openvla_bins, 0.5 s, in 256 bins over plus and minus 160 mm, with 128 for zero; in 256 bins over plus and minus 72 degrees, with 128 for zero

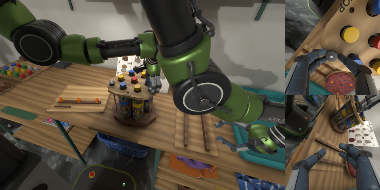R 301 142 497, -62 4 78, -3 -100 3, 32, tips 0 -25 145, 12 24 147, -12 24 147. L 41 -32 607, 0 77 64, -38 -59 71, 26, tips 0 22 145, 12 -22 147, -12 -21 146. Base. Camera 604, 0 -77 -64

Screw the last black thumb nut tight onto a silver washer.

128 128 128 128 128 128 64 128 128 128 128 128 128 128 128 128 129 129 128 128 209 195 7 128 105 116 128 148 120 128 147 120 128 128 128
